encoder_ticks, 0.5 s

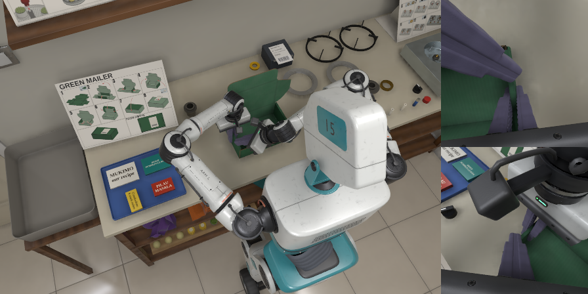R joints 99 13 -96 120 -122 68 75, 412 110 102, 47 43 -77, 66 -75 -1, 0. L joints 107 27 -112 95 -75 75 -114, 471 112 39, 0 0 -100, -3 100 0, 9. Torso joints 328. Base. Camera -202 395 1280, 46 -16 -87, -36 -93 -2
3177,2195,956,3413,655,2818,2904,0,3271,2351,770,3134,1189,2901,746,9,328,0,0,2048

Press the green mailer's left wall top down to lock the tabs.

3163,2195,944,3412,635,2813,2908,0,3263,2350,768,3132,1183,2895,746,6,328,0,0,2048
